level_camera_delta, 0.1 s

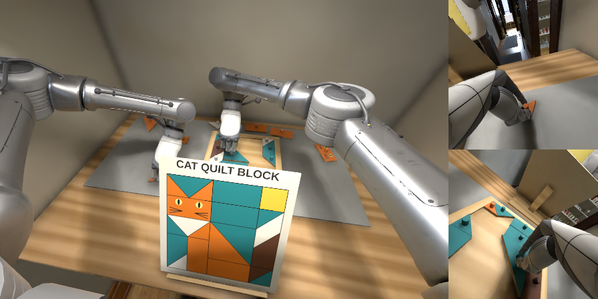R 31 488 474, -1 100 0, -17 -1 -99, 1, tips 17 38 134, 17 62 135, 7 49 68, -11 47 60. L -228 508 378, -37 93 -1, -1 0 100, 4, tips 16 -36 134, 17 -64 136, 7 -47 80, -11 -43 71. Base. Camera 544, 0 71 70, 100 0 0

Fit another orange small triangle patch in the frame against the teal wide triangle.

R498502498500500500499t500508498i501492497m500499500r500500500 L500501499500500500497t500497500i500504500m500500500r500500500 B500500500
